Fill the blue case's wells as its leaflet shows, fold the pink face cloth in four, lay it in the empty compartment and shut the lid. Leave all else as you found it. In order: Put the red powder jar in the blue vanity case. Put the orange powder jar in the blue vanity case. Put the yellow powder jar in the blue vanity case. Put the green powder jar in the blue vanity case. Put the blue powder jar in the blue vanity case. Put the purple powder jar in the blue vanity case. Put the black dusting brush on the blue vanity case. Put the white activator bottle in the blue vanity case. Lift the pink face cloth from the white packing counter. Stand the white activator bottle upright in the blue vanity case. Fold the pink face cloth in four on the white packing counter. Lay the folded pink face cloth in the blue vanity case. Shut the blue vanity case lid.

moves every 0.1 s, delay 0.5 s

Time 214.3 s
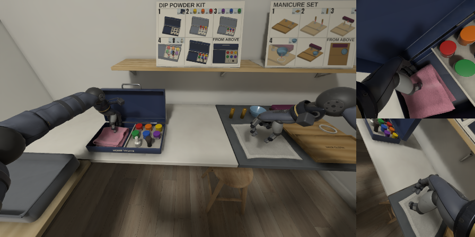C536 R582585338500600500446500584030t515524624i524569626m507569626r490540566l479539559e638556254 L416612381499594466497466406023t516472624i521433625m504434625r487434621l472433609e397553296 E496536

L507463494510500500500
L512458492515500500500
L516455494517500499500
L519455498517500499500e486484483
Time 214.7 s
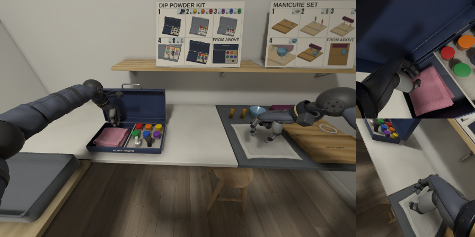C536 R582585338500600500446500584030t515524624i524569626m507569626r490540566l479539559e638556254 L416602382499594467497467406019t515468624i521435626m504435625r487435621l472433609e398548297 E496536

L522457505517500499500e494484490
L523460510517500498500e499487495
L521465515517500498500
L518470519517500498500
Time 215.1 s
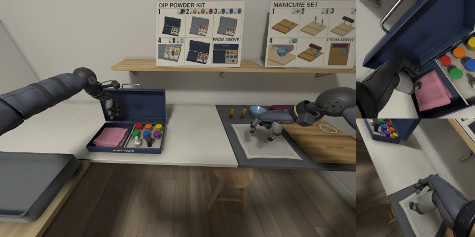C536 R582585338500600500446500584030t515524624i524569626m507569626r490540566l479539559e638556254 L421585380499599487497487401022t515472625i521434626m504435625r487434621l472433609e390541289 E496536

L517474521517500499500
L517476523517500499500
L517481529517500500500
L516487533517500500500
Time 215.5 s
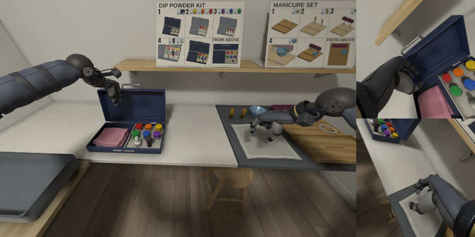C536 R582585338500600500446500584030t515524624i524569626m507569626r490540566l479539559e638556254 L430567385501599512497512401022t515472625i521434626m504435625r487434621l472432609e389536286 E496536

L513493529513500500500e514503512
L508496521509500500500e511501509
L503497511505500500500
hold
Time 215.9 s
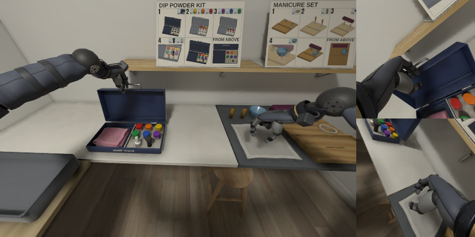C536 R582585338500600500446500584030t515524624i524569626m507569626r490540566l479539559e638556254 L437557395502594534497534406022t515472625i521434626m504435625r487434621l472432609e391535288 E496536

hold
hold
hold
L500507504
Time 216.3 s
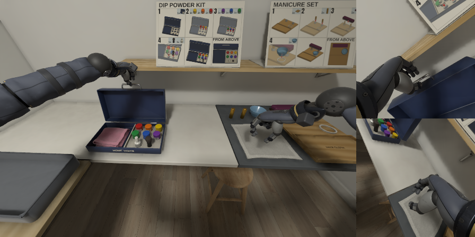C536 R582585338500600500446500584030t515524624i524569626m507569626r490540566l479539559e638556254 L441554407502587550497550413022t515472625i521434626m504435625r487434621l472432609e397536294 E496536

L500513507
L500516509
L500514509
L500508505
hold
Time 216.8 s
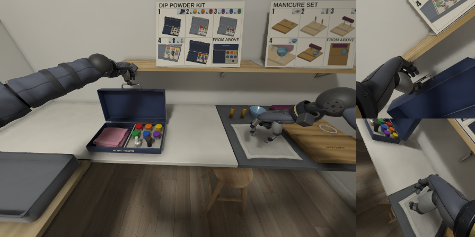C536 R582585338500600500446500584030t515524624i524569626m507569626r490540566l479539559e638556254 L441555408502587550497550413022t515472625i521434626m504435625r487434621l472432609e397537294 E496536

hold
Lt500495500i500506500m500504500r500504500l500504500
Lt500494500i500507500m500505500r500505500l500505500
Lt500494500i500507500m500505500r500505500l500505500
